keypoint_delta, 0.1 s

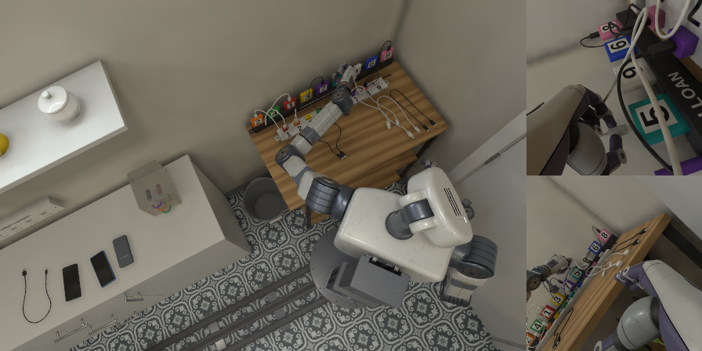R 484 1415 454, -92 -2 40, 40 -1 92, 96, tips 15 -12 123, 21 106 124, 4 106 125, -13 107 122, -28 104 102. L 166 1308 924, -45 38 81, -86 5 -51, 2, tips 18 -34 106, 19 -58 108, 7 -45 65, -10 -42 58, -22 -41 52. Base. Camera 2256, -13 94 32, 99 13 0

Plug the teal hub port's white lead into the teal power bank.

R500500500 L495501498515505508508505502t501497499i501504498m500500500r500500500l500500500 B500500500
